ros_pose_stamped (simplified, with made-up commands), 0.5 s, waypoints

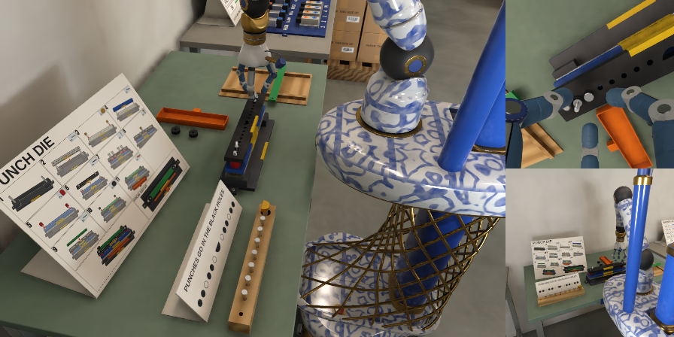R 422 -105 961, 0 0 -100, 87 50 0, 39, tips 0 -28 147, 24 14 147, -24 14 147. Base. Camera 233 854 1530, 15 -73 -66, -98 -20 0
pose: {position: {x: 0.4221, y: -0.1055, z: 0.9614}, orientation: {x: 0.501, y: 0.865, z: -0.001, w: 0.000}}
gripper: {position: 0.0392}
thumb: {thumb_x: 0.0000, thumb_y: -0.0277, thumb_z: 0.1468}
index: {index_x: 0.0236, index_y: 0.0139, index_z: 0.1469}
middle: {middle_x: -0.0238, middle_y: 0.0141, middle_z: 0.1467}
base: {forward: 0.0000, left: 0.0000, turn_left: 0.000}

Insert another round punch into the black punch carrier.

pose: {position: {x: 0.4093, y: -0.0170, z: 0.9856}, orientation: {x: 0.502, y: 0.865, z: -0.001, w: 0.001}}
gripper: {position: 0.0391}
thumb: {thumb_x: 0.0000, thumb_y: -0.0278, thumb_z: 0.1468}
index: {index_x: 0.0237, index_y: 0.0141, index_z: 0.1469}
middle: {middle_x: -0.0240, middle_y: 0.0141, middle_z: 0.1466}
base: {forward: 0.0000, left: 0.0002, turn_left: 0.000}
